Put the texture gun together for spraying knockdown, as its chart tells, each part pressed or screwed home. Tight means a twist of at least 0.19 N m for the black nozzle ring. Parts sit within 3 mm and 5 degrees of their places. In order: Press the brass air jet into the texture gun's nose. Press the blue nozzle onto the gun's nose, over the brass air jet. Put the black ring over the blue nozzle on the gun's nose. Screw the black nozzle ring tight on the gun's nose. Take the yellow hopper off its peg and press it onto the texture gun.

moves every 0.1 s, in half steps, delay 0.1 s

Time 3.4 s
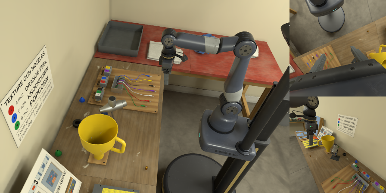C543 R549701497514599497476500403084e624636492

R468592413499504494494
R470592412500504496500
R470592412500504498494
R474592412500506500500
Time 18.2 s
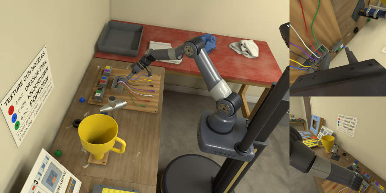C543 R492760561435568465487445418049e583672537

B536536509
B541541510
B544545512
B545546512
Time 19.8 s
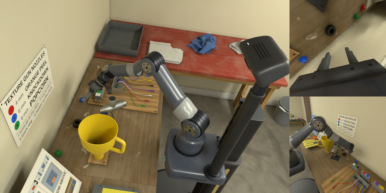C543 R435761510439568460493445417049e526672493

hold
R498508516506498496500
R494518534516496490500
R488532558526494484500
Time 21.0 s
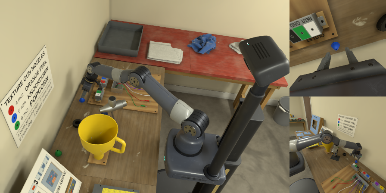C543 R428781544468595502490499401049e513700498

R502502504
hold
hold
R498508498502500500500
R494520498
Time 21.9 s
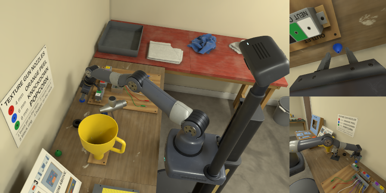C543 R425788545469595503490500400049e511708498

R494520498
R498512500
R500504500
hold
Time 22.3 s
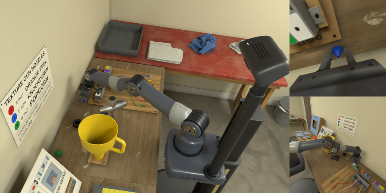C543 R424794545468595503490500400043e510714498

hold
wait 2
R502498498500500500470
hold
hold
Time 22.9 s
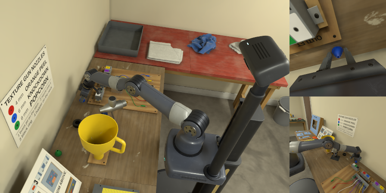C543 R424794545468595503490500400037e510714498

R502498500
hold
hold
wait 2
R504486498
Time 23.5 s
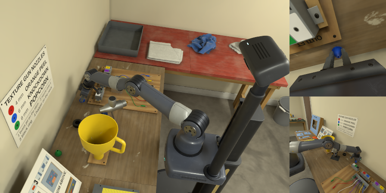C543 R424794545468595503490500400025e510714498

R506472498
R510454498494504504500
R514442496486506508500
R522434494478510514500
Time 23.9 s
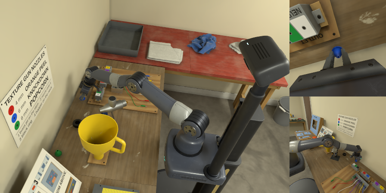C543 R425787545466594501488497401025e511709498

R532432492468514518500
R548432490460518520500
R562438488456520520500
R580444485454522520500
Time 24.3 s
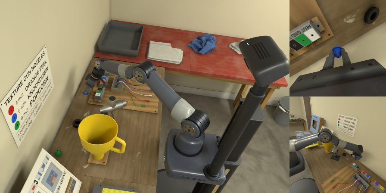C543 R433773543453587483479471407025e519693502

R592452485454522518500
R606458483452522518500
R614464481452522518500
R620468479452524518500
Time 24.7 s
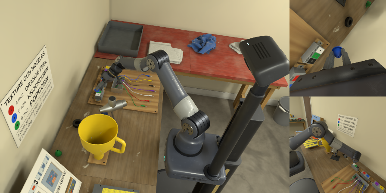C543 R454764540437570465471438427025e534677506

R622472475452526518500
R622474471452528520500
R622476465452528522500
R614478459456530522500
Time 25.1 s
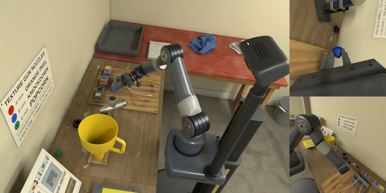C543 R479757534420545460471413460025e550667509

R610480451456532522500
R598480443460530520500
R584482437462528520500
R564486432468522516500
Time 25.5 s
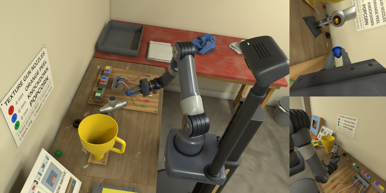C543 R502753523406520471480402495025e564663511

R544488434474518512500
R520490442480512508500
R504494454488506506500
R492498468494502502500
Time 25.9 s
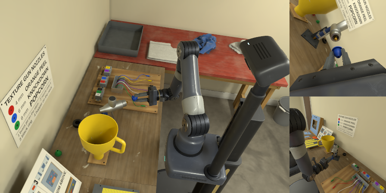C543 R509750509402507481490402516025e569663512

R488500482
hold
hold
hold
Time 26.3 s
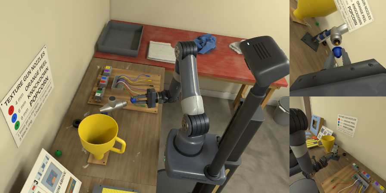C543 R508750507402507481490402517025e567662512

hold
hold
R498500498
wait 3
R498498498500500502500
R496498494
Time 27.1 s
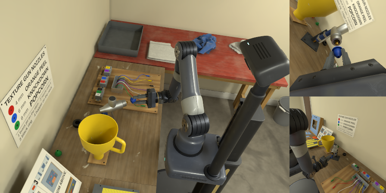C543 R507750507402507481490402517025e567663512

R492498492
R492498492
R492498492
R492498492
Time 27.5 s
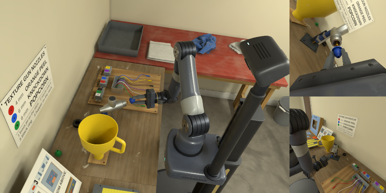C543 R506750506402506481491402517025e565663511

R492498492498500502500
R492498494
R492500494
R492500492
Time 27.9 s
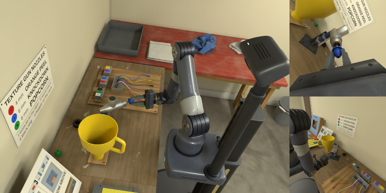C543 R504750505402505481491402518025e563663511

R492500494
R490498494
R490498494
R490500492
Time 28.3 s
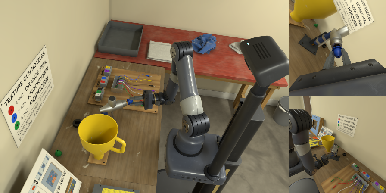C543 R502750503402505481492402518025e561663510

R490500494
R490500494
R492498494
R492498494
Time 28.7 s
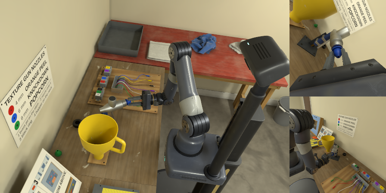C543 R500750502402505481491402518025e559663509

R490500494
R490500494
R488500492
R486500492
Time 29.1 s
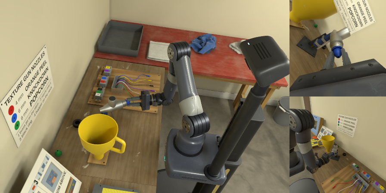C543 R499750501402505482491402518025e558663508

R482500490
R480500488
R478500486
R476500486
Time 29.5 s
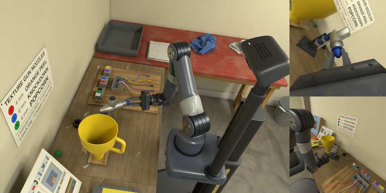C543 R499750501402505482491402518025e557663508

R476500486
hold
hold
R484500492500496500500
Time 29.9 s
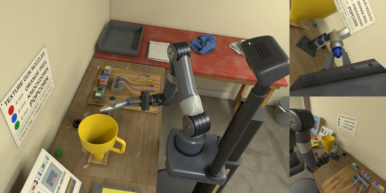C543 R498750501402505483492402517025e557663508

R494500496
R500500500
R504500502
R504500502
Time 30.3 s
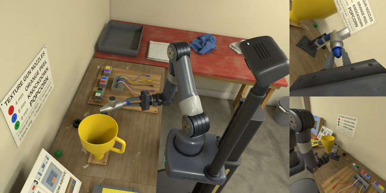C543 R498750501402505482491402517025e558663508

hold
hold
R502500500500500500500 B500500500
hold
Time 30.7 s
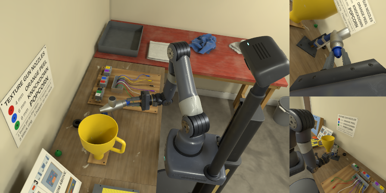C543 R498750501402505481492402517025e558663508

hold
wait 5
R500500500500500500514
hold
hold
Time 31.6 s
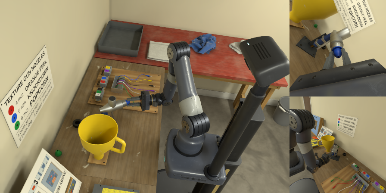C543 R498750501402505481492402517031e558663509

hold
R504498500500500500503
R516498506
R526498516500500498506
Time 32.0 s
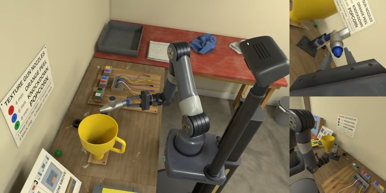C543 R499750501402505481492402517042e558663509

R530498526504498498500
R528498530510494500505
R516496536518488498500
R500494536524482496504
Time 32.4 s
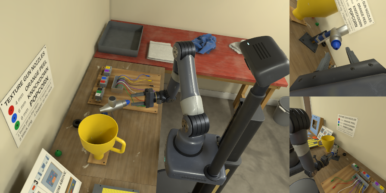C543 R505750508403508477490401509053e566662510

R476492532530474494500
R456492526532466492500
R444494520532462490500
R438496514530462488505
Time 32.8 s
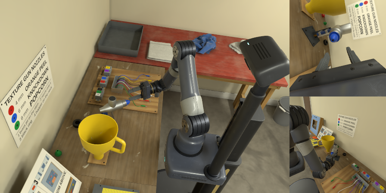C543 R499748514410519460486402487057e564660508

R434500506528462486500
R430504500530460484500
R428508494532460484500
R428512490532462482504
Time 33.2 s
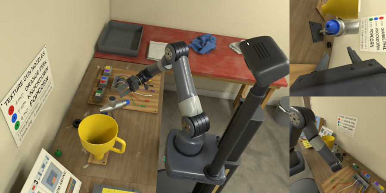C543 R484749516428539442483410460062e554660504

R430516486532464482500
R430520484534464482503
R430526482536466482500
R432530480536468482500
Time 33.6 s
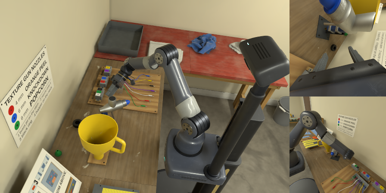C543 R469753513452562438486425435069e542664500

R432536476538468484500
R434540474540468486504
R434544472540468486500
R436546472540468488500
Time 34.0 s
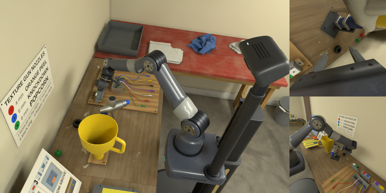C543 R454761508476583450497448415073e528671494

R436550468540466490500
R436550466540466490505
R436552464540466492500
R440550464540468494500
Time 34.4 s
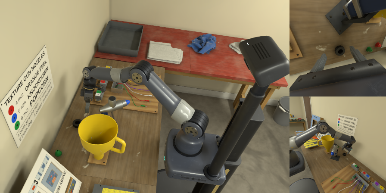C543 R439772502493596474517475405078e514681485

R450542466534472496500
R458534470528476498500
R472522480520484500500
R484512488512492500500
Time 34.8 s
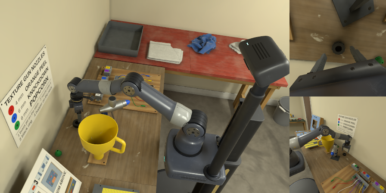C543 R428781495500600496536497407078e504692474

R494502494504496500500
R500500498
hold
hold
hold
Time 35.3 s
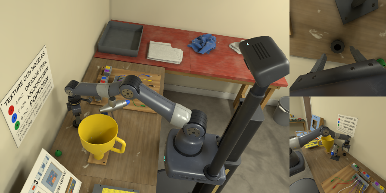C543 R426782494500600500538500408078e503695472

hold
hold
R504498502
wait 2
R502500500
R502510500
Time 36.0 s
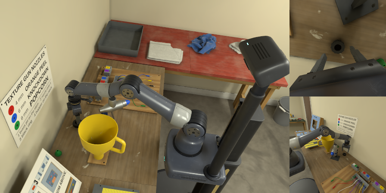C543 R427782494500600500538500408078e503694472

R502522500
R502536500
R500544500502500500495
R502544500
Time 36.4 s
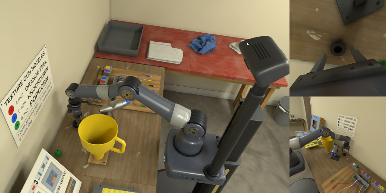C543 R427788494500600500538500408077e502697472

R502536498
R502524500
R500514500
R502506500
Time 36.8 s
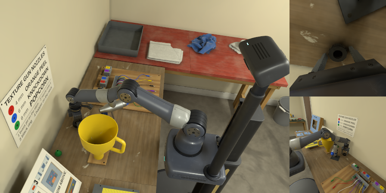C543 R426796494500600500538500408073e500702473

hold
R502498500
hold
R502498500500500502469
hold
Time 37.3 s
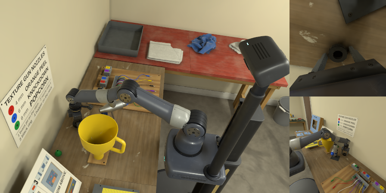C543 R426796494500600500538500408072e500702473

R502498500500500500500
hold
hold
hold
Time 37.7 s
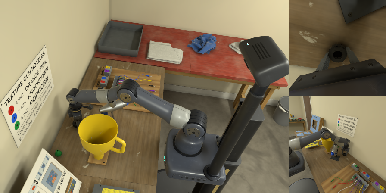C543 R426796494500600500538501408053e500702473

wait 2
R502488500
R502476500
R502460502
R506452504498498502500
R518448508492492504500
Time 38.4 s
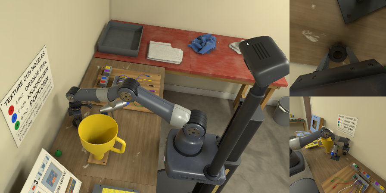C543 R426792494500600500538501408053e501699472

R532452514486488504500
R550460524478486508500
R568472534472486510500
R584480540468488510500
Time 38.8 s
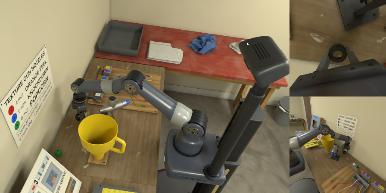C543 R433782497496599490546493411053e507688477

R590486541466492510500
R594486543466498514500
R594486543468500516500
R592484539470502518500
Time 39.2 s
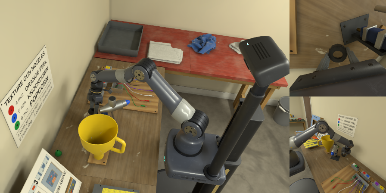C543 R452779506488593466552477418053e519678489

R592484540470506520500
R594480537472510524500
R594478533474510528500
R594474529474512532500
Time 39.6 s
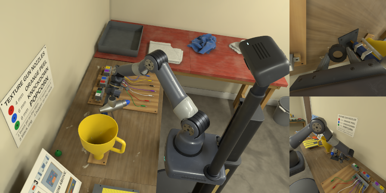C543 R472775515472580447553467422053e533672501

R596474525476516536500
R594470517478518540500
R588464508480518542500
R576462496482520544500
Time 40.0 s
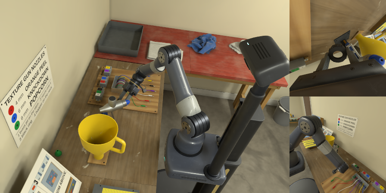C543 R492770520446559440553468421053e550669510

R568458486484520544500
R556454476484518544500
R544454470486516542500
R528456464486514538500
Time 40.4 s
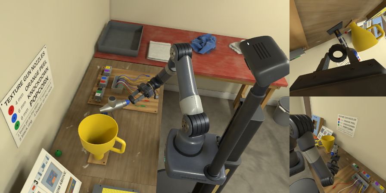C543 R507760518423529444550475417053e563668515

R514458462488514534500
R500468466490510526500
R492478472494504518500
R488488480496502508500
